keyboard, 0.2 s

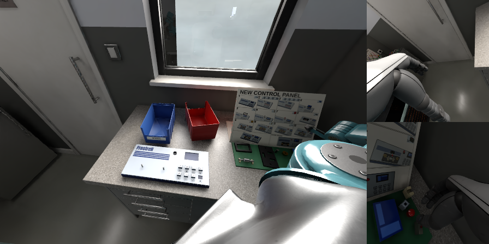R 639 500 333, 0 100 0, 96 0 28, 25, tips 15 27 124, 24 67 125, 7 66 125. L -485 213 29, 0 100 0, 60 0 -80, 96, tips 15 12 123, 21 -106 124, 4 -106 125. Base. Head -37 41. Camera 565, 0 66 75, 100 0 0

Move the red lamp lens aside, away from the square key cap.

R> a1 f5 w3
